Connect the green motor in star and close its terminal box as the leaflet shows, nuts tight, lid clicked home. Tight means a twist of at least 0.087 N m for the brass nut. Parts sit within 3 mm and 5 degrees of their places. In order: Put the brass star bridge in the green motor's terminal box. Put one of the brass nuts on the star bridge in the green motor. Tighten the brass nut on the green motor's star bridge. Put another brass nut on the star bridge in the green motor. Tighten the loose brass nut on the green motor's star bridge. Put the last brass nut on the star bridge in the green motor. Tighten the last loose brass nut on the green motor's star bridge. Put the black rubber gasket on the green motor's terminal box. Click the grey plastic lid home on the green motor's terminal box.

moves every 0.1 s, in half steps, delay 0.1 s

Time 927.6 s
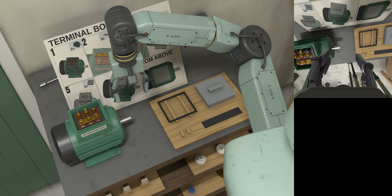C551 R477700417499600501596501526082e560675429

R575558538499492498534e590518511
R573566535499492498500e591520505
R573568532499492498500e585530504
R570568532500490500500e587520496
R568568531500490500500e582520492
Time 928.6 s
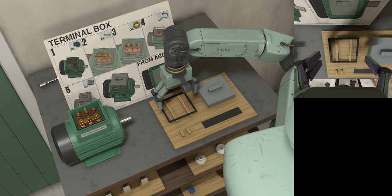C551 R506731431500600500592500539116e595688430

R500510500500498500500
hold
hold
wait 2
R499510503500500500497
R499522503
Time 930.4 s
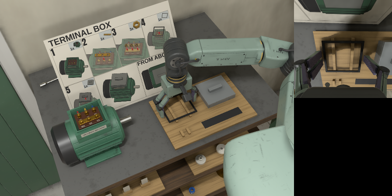C551 R506741432500600500592500540106e596693431

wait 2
R500500500500500500496
R500494500
R500484500
R500472500
R500468500
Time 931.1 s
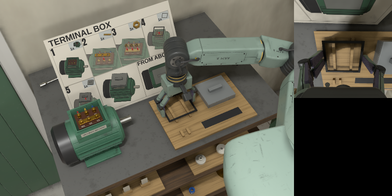C551 R506739432500600500592500540104e596692431

R500474500
R500482500
hold
hold
hold
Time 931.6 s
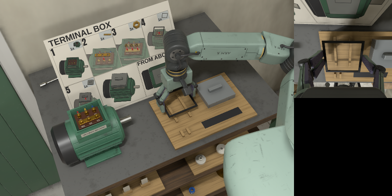C551 R506734432500600500592500540104e595690431

R496490498
R489476495
R478456489
R464440483
R450428476
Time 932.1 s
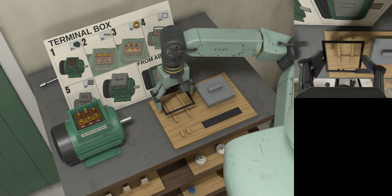C551 R501723429500600500592500540104e590685431

R436424471
R429424467
R425426464
R423432463
R422440464
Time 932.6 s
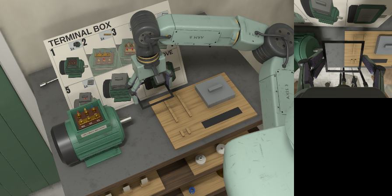C551 R483705421500600500592500540104e568672428

R420456465
R415468461
R411484459
R408500459
R408512459
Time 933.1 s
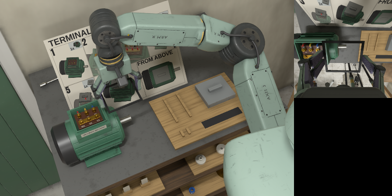C551 R460698410500600500592500540104e544667422

R411520459
R425520464
R441518475
R460512484
R476508490
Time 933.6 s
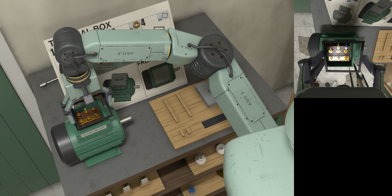C551 R442702402500600500592500540104e527669415

R489504495
hold
hold
hold
hold
hold
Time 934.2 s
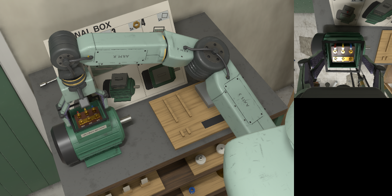C551 R441702401500600500592500540104e526669415

hold
R500506500499500503500
R500510500499498506500
R501512502
R500512500498500501500
R500512500
R500510500
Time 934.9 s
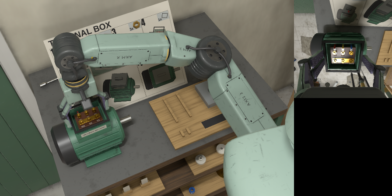C551 R441705401497600499592503540104e527671417

hold
hold
hold
R500500500500500500514
R500500500500500500508
hold
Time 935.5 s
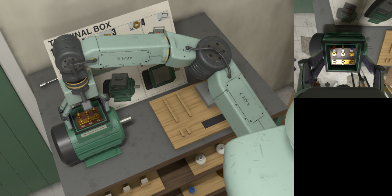C551 R441706401497600499592503540106e528671417

hold
R500496500
R500488500
R500478500
R500470500
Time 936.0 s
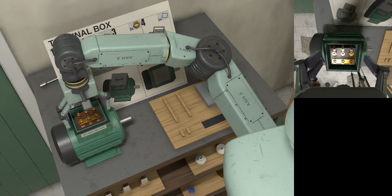C551 R441704401497600499592503540112e527670416

R500470500
R500478500
R500488500
R500496500
hold
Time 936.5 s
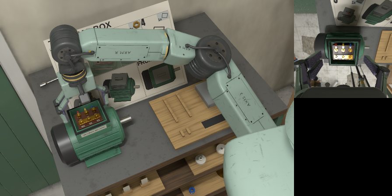C551 R441698401497600499592503540112e527668414

hold
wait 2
R508498504500504500460
R520496508500508500460
R539494517500516500460
R557490526500524500460e559482518
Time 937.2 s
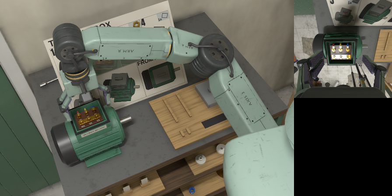C551 R445698403497600500594503534098e531667416

R573488532499530498460e574484522
R583488535499534498460e573504532
R585490539499536498460e576510533
R586494540499536498461e581502522
R585500539499536498500e586498516
